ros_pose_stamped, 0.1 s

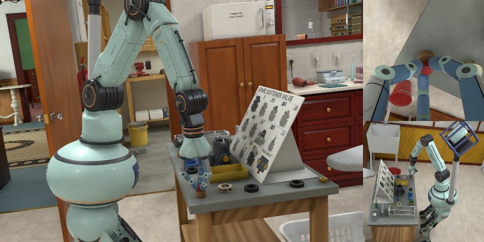R 252 -330 43, 0 0 -100, 100 3 0, 14, tips 0 -10 146, 15 8 147, -15 8 147. Base. Camera 99 -1384 449, 11 97 -19, 99 -13 -9
pose: {position: {x: 0.2522, y: -0.3302, z: 0.0428}, orientation: {x: 0.695, y: 0.719, z: 0.001, w: 0.001}}
gripper: {position: 0.0138}
thumb: {thumb_x: 0.0000, thumb_y: -0.0100, thumb_z: 0.1464}
index: {index_x: 0.0151, index_y: 0.0084, index_z: 0.1468}
middle: {middle_x: -0.0153, middle_y: 0.0084, middle_z: 0.1466}
base: {forward: 0.0000, left: 0.0000, turn_left: 0.000}

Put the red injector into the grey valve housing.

pose: {position: {x: 0.2522, y: -0.3302, z: 0.0488}, orientation: {x: 0.695, y: 0.719, z: 0.001, w: 0.001}}
gripper: {position: 0.0000}
thumb: {thumb_x: 0.0000, thumb_y: -0.0115, thumb_z: 0.1480}
index: {index_x: 0.0124, index_y: 0.0069, index_z: 0.1453}
middle: {middle_x: -0.0121, middle_y: 0.0069, middle_z: 0.1457}
base: {forward: -0.0001, left: 0.0000, turn_left: 0.000}
